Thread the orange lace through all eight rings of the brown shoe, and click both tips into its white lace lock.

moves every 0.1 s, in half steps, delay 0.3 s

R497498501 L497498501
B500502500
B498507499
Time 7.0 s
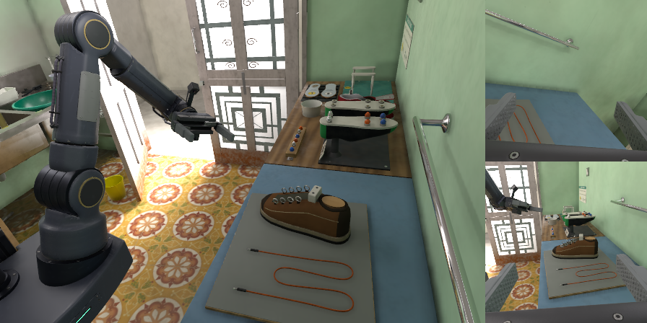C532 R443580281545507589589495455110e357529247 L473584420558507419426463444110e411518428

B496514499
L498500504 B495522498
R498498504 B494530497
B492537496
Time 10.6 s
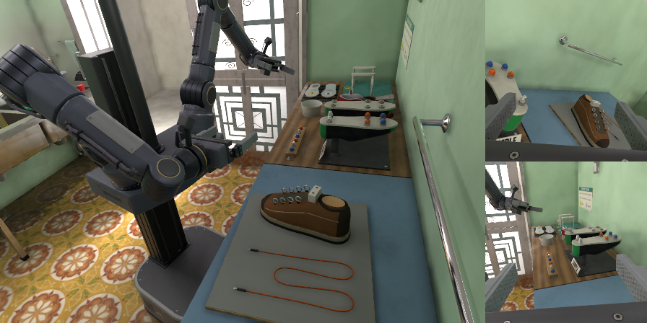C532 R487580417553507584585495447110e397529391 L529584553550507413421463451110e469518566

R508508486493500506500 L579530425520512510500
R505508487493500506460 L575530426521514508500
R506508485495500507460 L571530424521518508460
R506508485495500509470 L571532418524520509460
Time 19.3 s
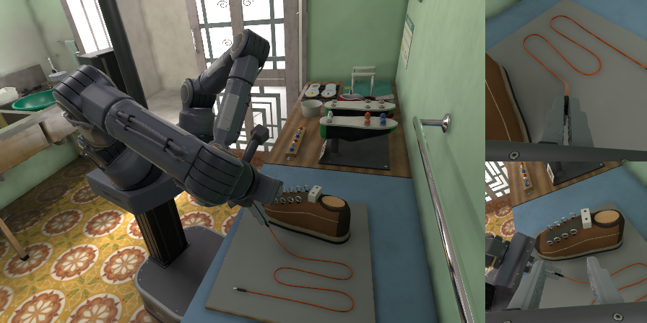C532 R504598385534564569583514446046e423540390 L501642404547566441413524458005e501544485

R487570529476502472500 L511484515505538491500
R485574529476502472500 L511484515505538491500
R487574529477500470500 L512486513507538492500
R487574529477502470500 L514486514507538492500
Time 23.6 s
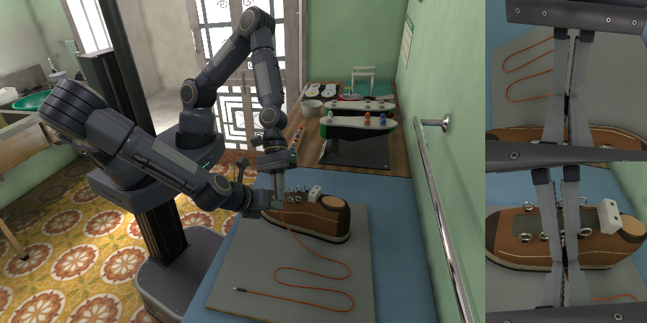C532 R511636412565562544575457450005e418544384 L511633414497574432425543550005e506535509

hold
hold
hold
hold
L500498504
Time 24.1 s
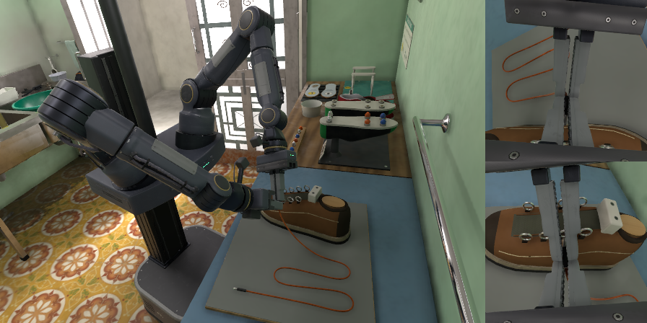C532 R511636412565562544575457450005e418544384 L511633414498574433425543550015e506534509

R506506502503498497500 L513498522509494493500
R513516505509496493500 L527498542519488488500
R516520504512494492500 L532496551525486484500
R516520504512494492500 L535500549523486483500
R516520504511494493500 L533512536518490487500
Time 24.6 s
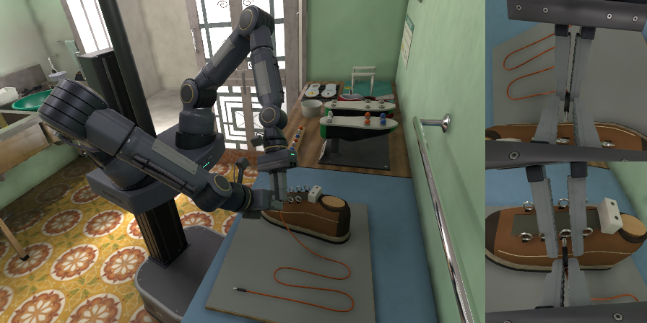C532 R512637412565561546575457450005e418547382 L513633417502577436425544550015e500530507

R515520506509496493500 L527524519512494492500
R509512504506496496500 L516522508
hold
hold
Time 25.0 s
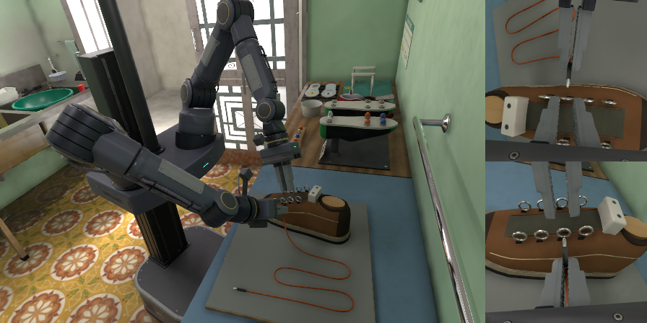C532 R515642412566553553575457450005e421557377 L520635425514584448425543550015e490525500

hold
hold
hold
R504496512498502499500 L500502500
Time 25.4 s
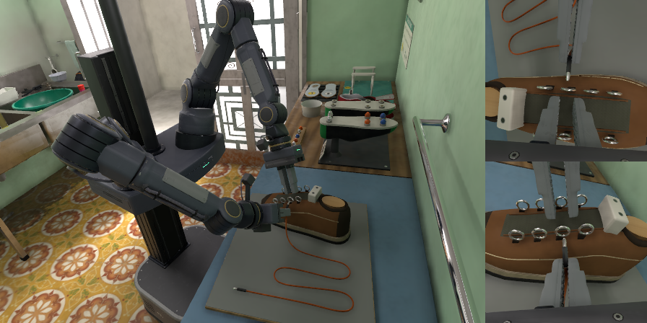C532 R516643413566551555575457450005e421558377 L521637425515585449425544550015e490525499

R510494525 L499506497
R514492531 L500508496
R513490528 L500508496
R507492520 L501508498
R503494514 L499506497
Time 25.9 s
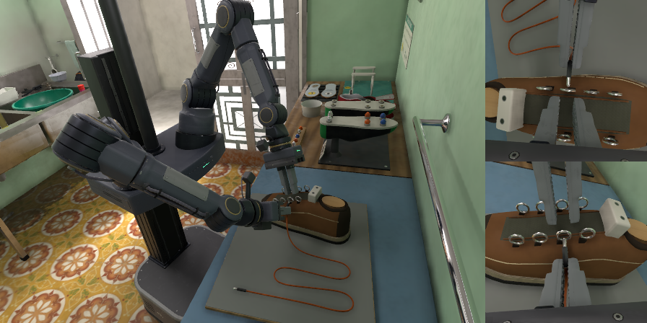C532 R517642415567551554575456450005e422558377 L521638425515585449425544550015e491526498

hold
L500500500
R499498502
L499500502500500500485
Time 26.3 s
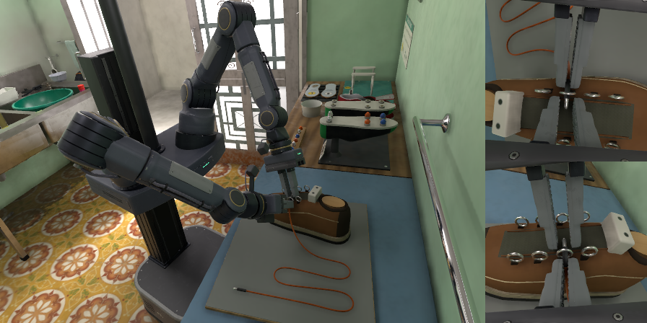C532 R519641419567551554575457449005e423557378 L521639424515585449425544550015e492527497

hold
hold
hold
hold
hold
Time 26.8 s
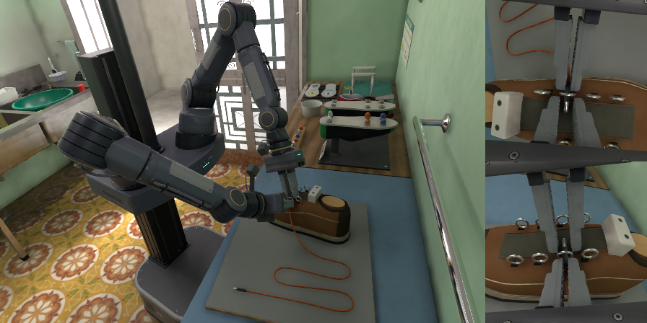C532 R519641419567551554575457449005e423557378 L521640424515585449425544550015e492528497

hold
hold
R499500502500500500510
hold
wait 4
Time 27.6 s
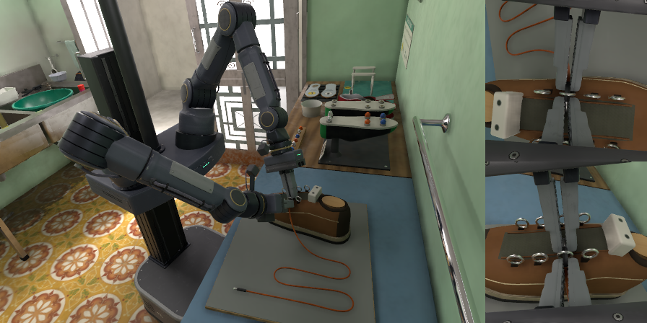C532 R519641419566551554575457450005e424557378 L522640424515585450425543550005e492528497

R496490505 L502496507
R491478507 L506492517
R486466510 L510490525
R486464510 L510490530
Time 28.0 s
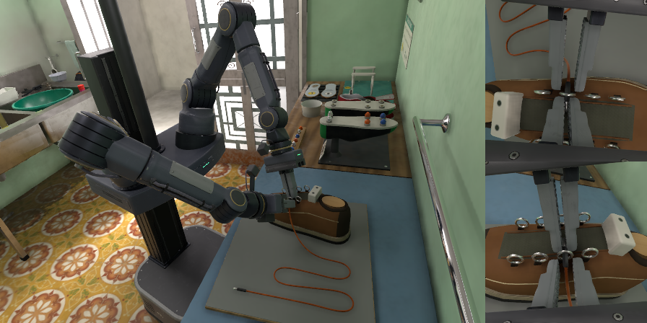C532 R519641419567551554575457449015e423557378 L522639424515585449425543550005e492527497

R492472514494504504500 L508492524496504505500
R505488521483510511500 L503492516485508511500
R514498526477514517500 L502492511477514517500
R516502525474514518500 L500488511472516517500
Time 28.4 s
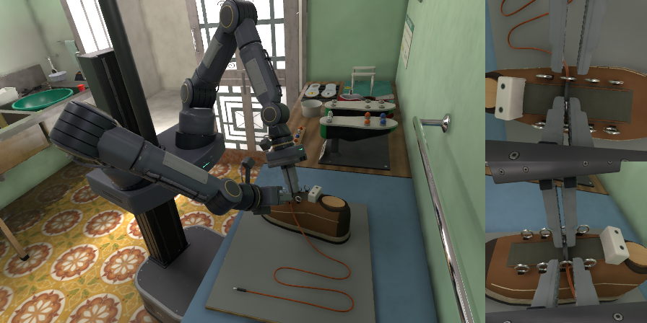C532 R517635421567553553575457449015e421551380 L523638429514585449425543551005e494526503

R514500520477512515500 L499486508475514514500
R508500514486508508500 L498486506484508509500
R504500506 L497490503
L496496499497502501500
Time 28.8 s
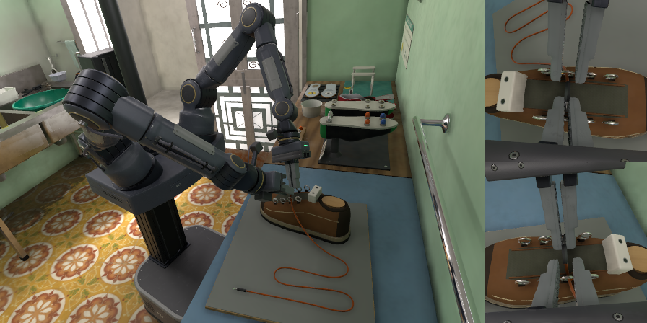C532 R520635426564568537575457450015e428540393 L524636431500576435425543551005e510536522

L498498499
hold
R497498501500500500485
hold
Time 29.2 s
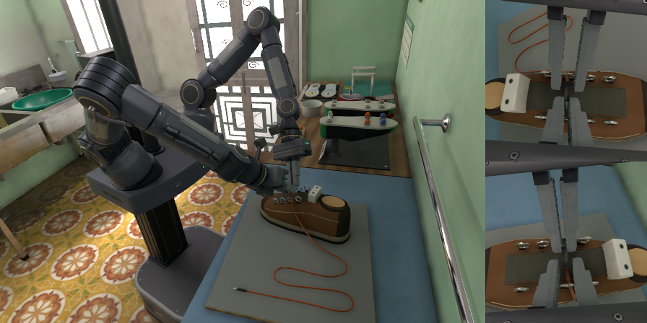C532 R521635426564569534574457449015e429539395 L524635431497573432426544551005e512538526

hold
hold
hold
hold
L497498501500498500510
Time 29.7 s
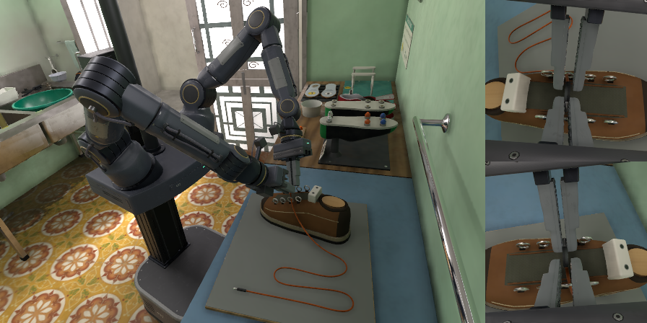C532 R521635426564569534574457449005e429538396 L524635431497573432426543551005e512537526

hold
hold
hold
hold
hold
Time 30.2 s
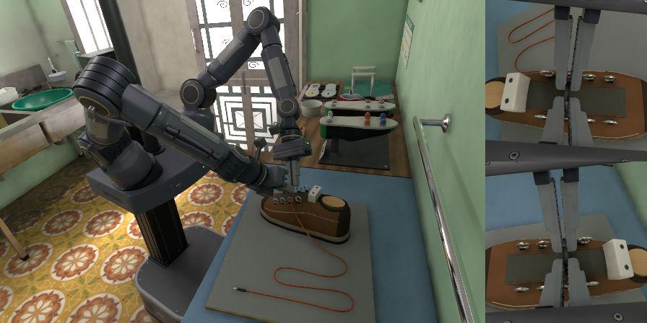C532 R521635426563569534575457449005e429538396 L524635431497574432425543550005e512537526

R497502501494502504500 L502502507494504504500
R498506499485508511500 L511504517482512513500
R502506501477512515500 L519504529474516518500
R503506499475514516500 L522500532469516520500
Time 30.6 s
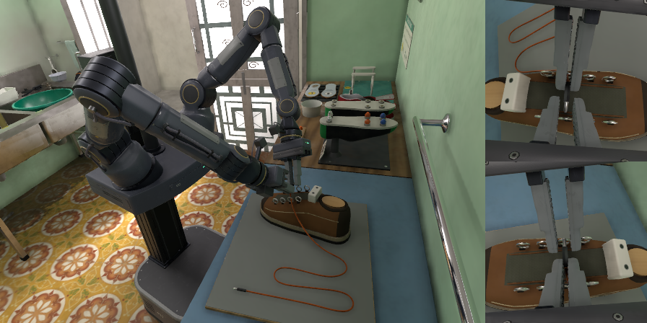C532 R521635426563569534574457449005e430538397 L524635431497573432425543550015e513538527

R500506496475514516500 L519508522472516517500
R498506495475516516500 L520522510478512513500
R500502496480512514500 L513526499486508508500
R499498497489506507500 L505516498
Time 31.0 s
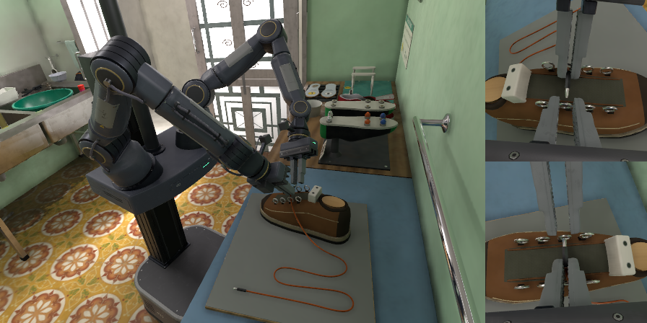C532 R521637426558580518575457450005e437529418 L528636436481559421425543550015e522556544

hold
hold
hold
hold
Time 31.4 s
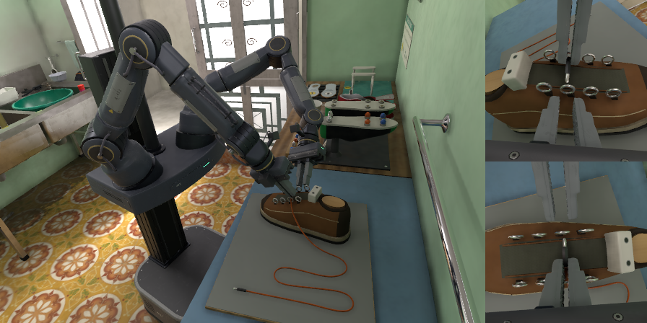C532 R521637425552585505575457449005e441527433 L530640437474551418425543551015e525565546

R507504511 L497500497
R513506518 L496502494
R517508523 L496502492
R516508521 L496502494
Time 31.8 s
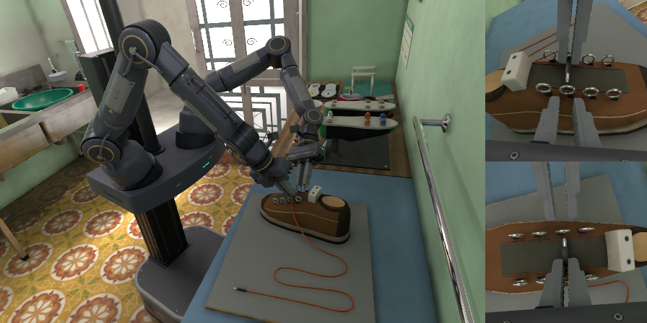C532 R521637425552585505575457449005e442527433 L530640437474551418425543550015e525564546

R513504516 L494502493
R507502511 L494502493
R500500504 L496500494
hold
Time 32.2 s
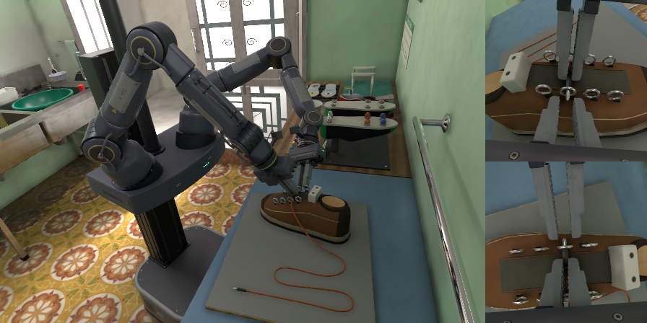C532 R525639430552585505575457450005e445529437 L530641435474551418425543550015e526565544

hold
L497500501500500500485
hold
hold
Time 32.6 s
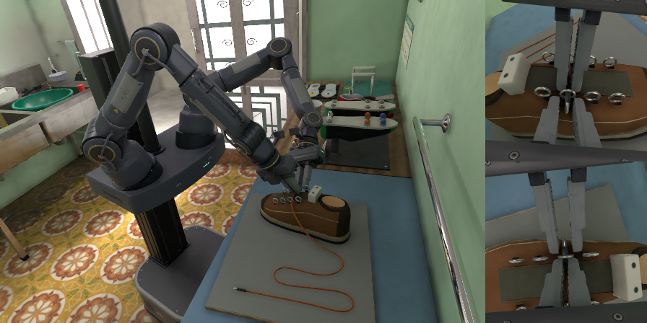C532 R526640431552585505575457449005e445529437 L530641434474551418425543550015e526565544

hold
hold
hold
R498498499500500500510 L498498499
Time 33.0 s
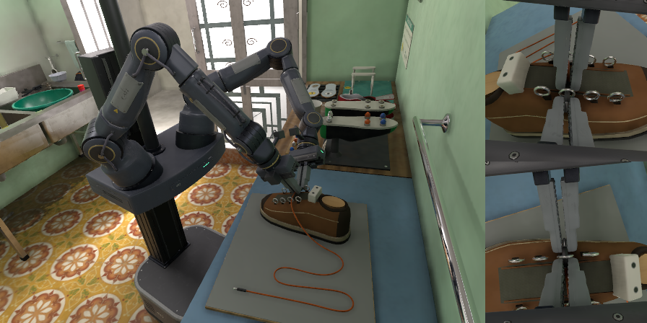C532 R526640431552585505575457449005e445529437 L530641435474551418425543550005e526566544

hold
hold
hold
hold
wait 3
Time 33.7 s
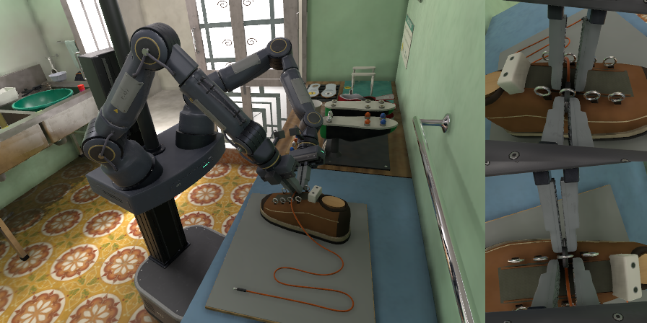C532 R526640431552585505575457449015e445530438 L530641435474551418425543550005e526566544

hold
hold
R496498499
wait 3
R493488502 L505502508e503514510
R487478506 L514504518e500510517
R486472508 L525500531501494503500
R486472508 L528490538502488505500
R487470506 L536474548505478508500
R485470507501502498500 L539458555508470512500
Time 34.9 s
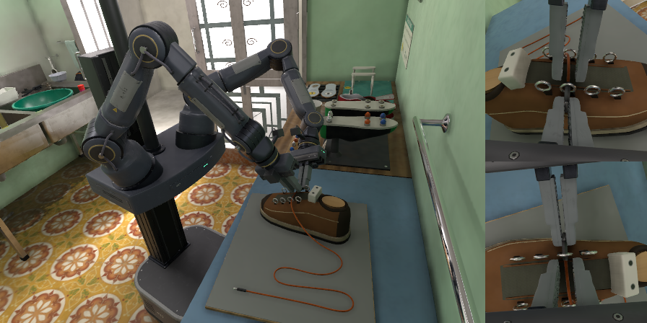C532 R525637431552585505575457449015e443527439 L532642437474551418425543550005e526567547

R483474506503508497500 L542448559510464512500
R482476504506516496500 L542448559510464512500
R482484504510520495500 L542448559510464512500
R485488501510520495500 L541450560510464512500
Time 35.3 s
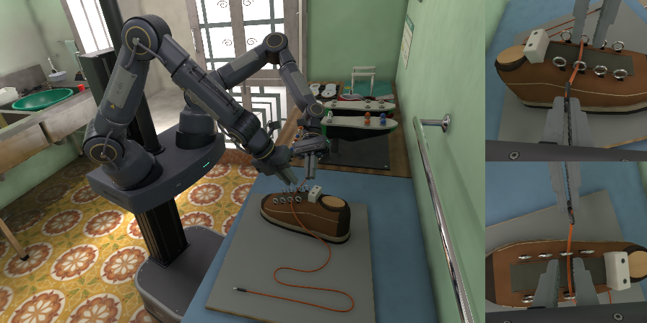C532 R522631433553585505574457448015e438523442 L540636447485554417415536538005e520556554

R484494498510522495500 L541450560510464514500
R485494499509522493500 L541450560508464514500
R485496499509522493500 L541448562510464512500
R486496497510522495500 L541448562510464512500
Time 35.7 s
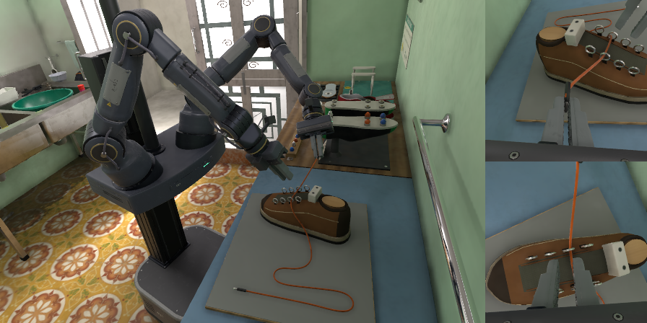C532 R519628433556583503565458436015e435521442 L549626460501559419405525517005e509542557

R485496499510522495500 L541448560510464512500
R485496499511522493500 L541452562510464512500
R486496497509522493500 L538454559510464512500
R486496497508522495500 L530466550510464512500
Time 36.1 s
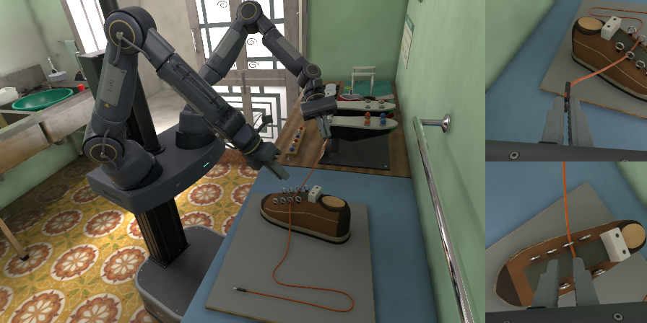C532 R517628433560580499552461424015e432519439 L558616472515565426401516493005e498530556

R487498501508520495500 L509500527510464514500
R485496499511522493500 L488536504510462514500
R487496495511522493500 L469568480510464512500
R486496497510520495500 L458582469510464512500
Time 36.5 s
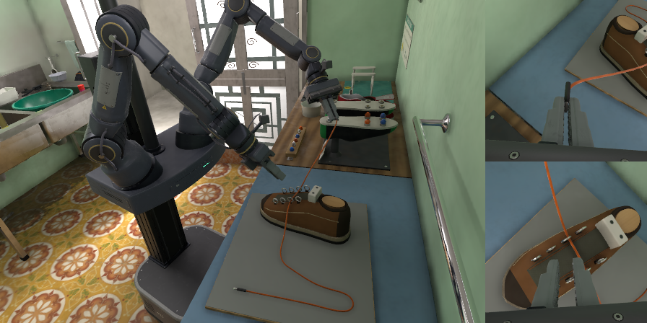C532 R514627433562578495537464414015e430519433 L565608484527572436405508469005e491523552

R485496499510520495500 L453590465510464512500
R485496499509522493500 L455588466510464512500
R485496499509522493500 L453588465510464514500
R485498499510522495500 L453586467511462515500
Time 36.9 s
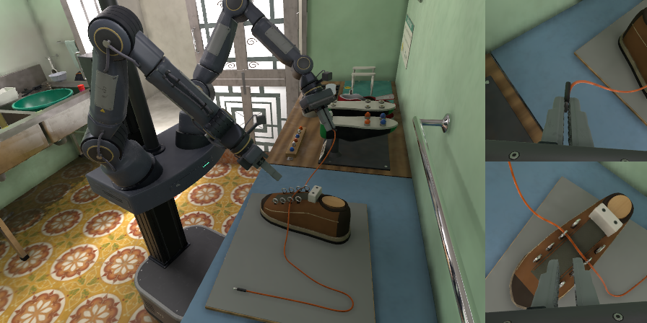C532 R512627432564576491523470407015e428519428 L559622480535579449416502446005e494522542

R485498499510522495500 L453588467512462513500
R485498499508520495500 L454584468511464511500
R484498496509522493500 L451588466510464512500
R486496497511522493500 L451582471508466512500
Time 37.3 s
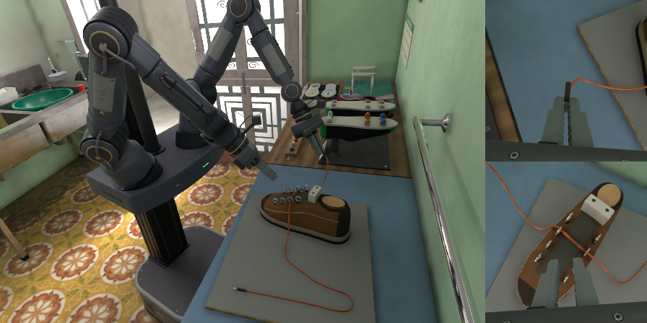C532 R509626432566574486507476403015e427519425 L550641473538586465433499426005e497524518

R485496499510522495500 L451568484507476509500
R485496499508520495500 L451550501504484506500
R485496501508520495500 L453534512e522518500
R485498499508520495500 L459522517499498502519e529512519
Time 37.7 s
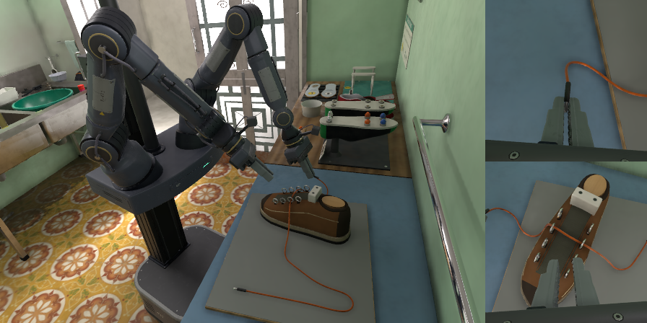C532 R507626431566573481490483402015e426519424 L541659467537591480453500412005e496533493

R491498501506514496500 L474512512e519508518
Le506504507
hold
hold
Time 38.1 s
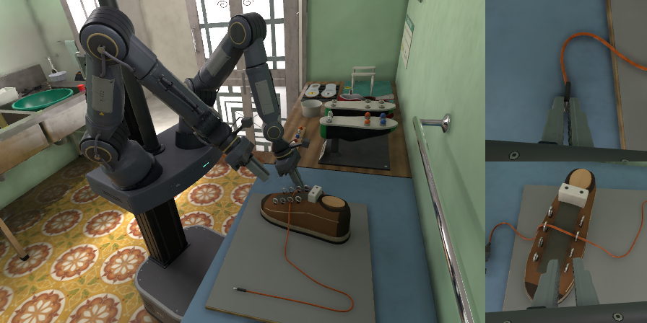C532 R504625431566571476476489403015e426519424 L532665469536592483458500409005e500536495

L499498502
hold
hold
hold
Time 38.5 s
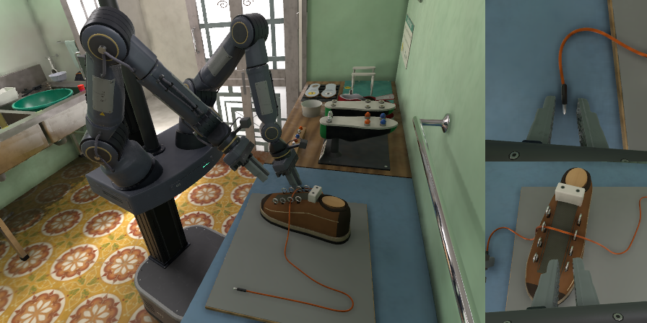C532 R504626431566571476475490404015e426519424 L532666469536592483457500410024e500536495

L498492499
L501462503501502498500
R502502505500500500509 L506428507501506498500
R521516529503504499500 L516406515497514497500
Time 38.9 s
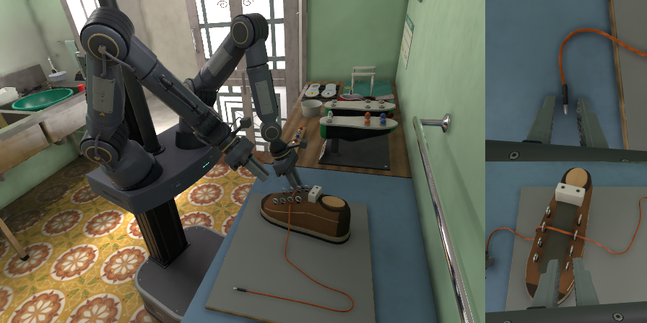C532 R504626431566571476475490404015e426519424 L532665469536592483457500409024e500535495

R545532556505508498500 L528406528496522494500
R560542574505512498500 L540406536495528492500
R562544575505512498500 L542406537495530492500
R558542573503510497500 L540406536495530492500
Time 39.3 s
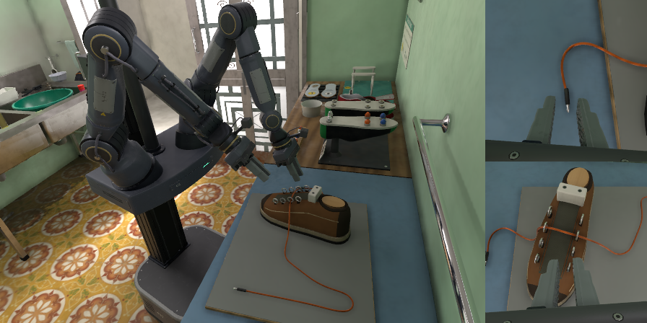C532 R507628435566571475473491404023e433523427 L534651471536591479452500413024e489523503

R559540571504510495500 L540406536495530492500
R560542574506510496500 L540404536495530492500
R557542571506510496500 L535412532496526492500
R553546565505510498500 L523444519498518493500
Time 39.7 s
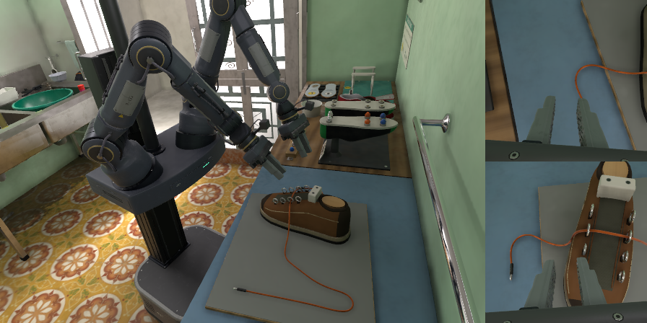C532 R520637450565571472466495406024e449533438 L543632478536588468434500425024e482515522

R547552558505508498500 L508476507
R530560535503506497500
R511562515e529552530
R501542503
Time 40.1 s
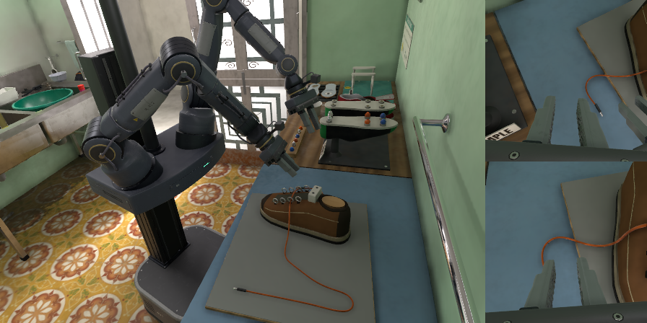C532 R532647464564571470458499409024e460546448 L549618484535585460423502436024e478513532

hold
hold
hold
hold
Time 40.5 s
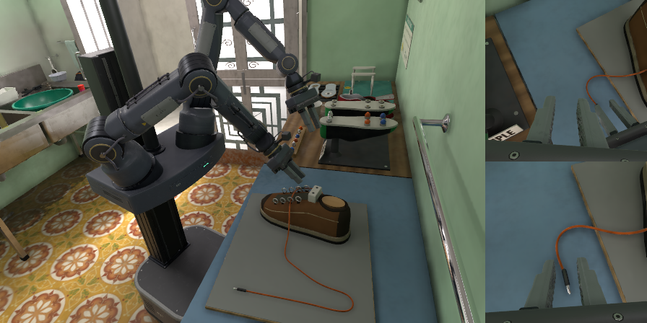C532 R535657467564571469457500410024e464553452 L549618484535585460423502436024e478513531

hold
L497498497
hold
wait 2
R497512503500486500500
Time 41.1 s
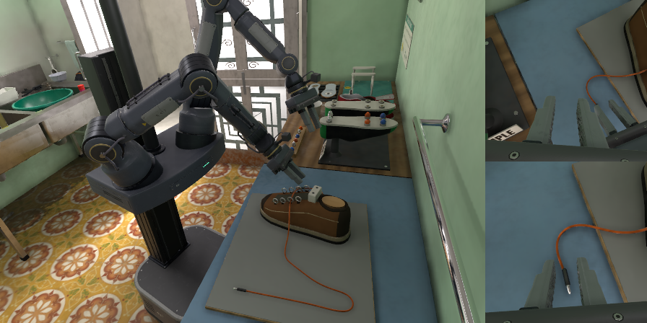C532 R535657467564571470457500410024e464553452 L549618484535585460423502436024e478513531

R496526505500472500500
R492534504500474500500
R493532502500482500500
R497522503
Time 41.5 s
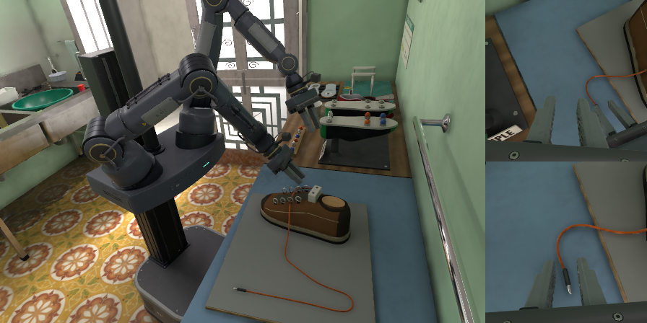C532 R535659468566571473462500407024e464554451 L549618484535585460423502436024e478513531

R497512501
R497504501
hold
hold
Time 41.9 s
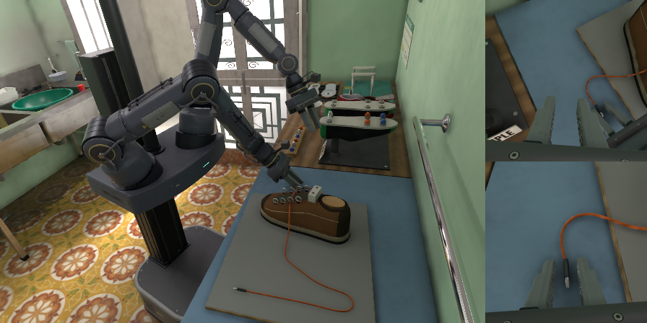C532 R535665468568571481473500404024e466557449 L549618484535585460423502436024e478513531

R498498499500500500476
hold
hold
hold
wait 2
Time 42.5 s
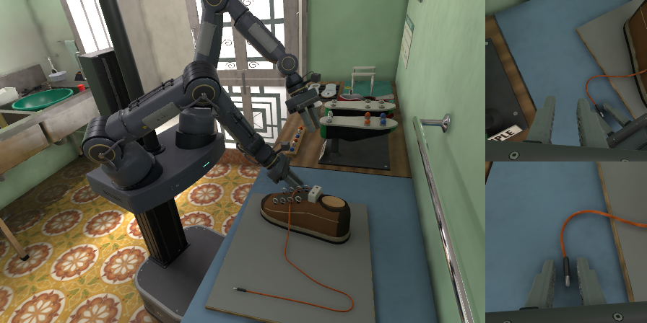C532 R534665468568571481473500404024e466557449 L549618484535585460423502436024e478513531

hold
hold
R499468497500498500500 L498502489496514494522
R498440495498494499500 L498506478493530489500
R500430487494484500500 L497508473492536486500
